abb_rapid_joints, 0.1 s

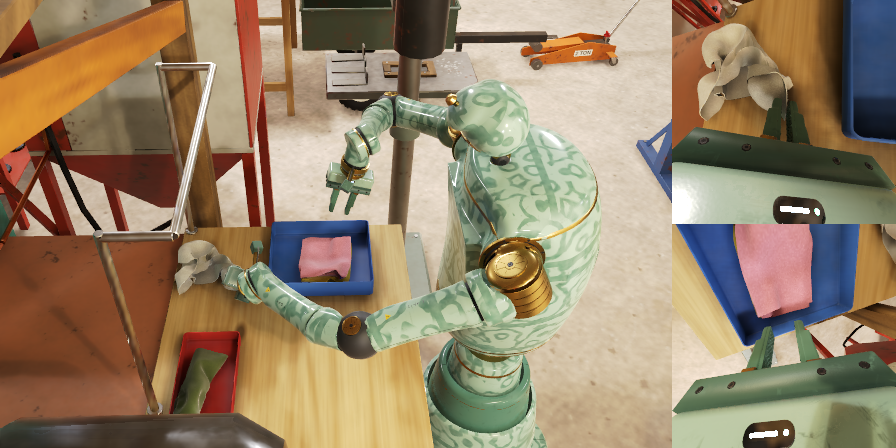R joints 66 56 -58 139 114 -128 29, 385 -223 138, 25 0 -97, 97 0 25, 30. L joints 72 8 -78 55 97 -46 -56, 631 -67 25, 31 -65 -69, -88 7 -46, 9. Torso joints 330. Base. Camera 403 1072 1235, 0 -75 -66, -100 1 0
T_ROB_R: MoveAbsJ [66.4,56.1,-57.9,138.7,114.1,-128.0,29.0], vmax, fine, tool0;
T_ROB_R: g_MoveTo 29.7;
T_ROB_L: MoveAbsJ [71.9,7.8,-78.0,55.2,96.9,-45.7,-56.5], vmax, fine, tool0;
T_ROB_L: g_MoveTo 8.9;
Set_torso [329.8];
Set_base [0.0,0.0,0.0];

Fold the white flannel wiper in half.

T_ROB_L: MoveAbsJ [72.0,7.7,-77.9,55.0,97.1,-45.8,-56.6], vmax, fine, tool0;
T_ROB_L: g_MoveTo 11.9;
Set_base [-0.1,0.1,0.0];
